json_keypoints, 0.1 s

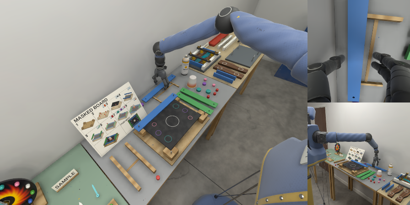R 898 -548 926, 1 0 -100, -99 13 -1, 77, tips 0 -51 176, 15 49 178, -15 49 178. Base. Camera 375 257 1773, 41 -53 -74, -83 -55 -7
{"arm": {"points": [896.6, -548.0, 1045.9, 946.1, -554.2, 926.4, 849.9, -541.5, 925.3], "thumb": [0.0, -50.6, 176.5], "index": [15.2, 48.9, 178.2], "middle": [-15.2, 48.9, 178.2]}, "base": [0.0, 0.0, 0.000]}

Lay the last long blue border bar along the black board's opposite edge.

{"arm": {"points": [896.6, -548.4, 1030.9, 946.6, -554.7, 911.6, 850.2, -542.0, 910.2], "thumb": [0.0, -50.9, 176.5], "index": [15.2, 49.3, 178.3], "middle": [-15.2, 49.3, 178.2]}}
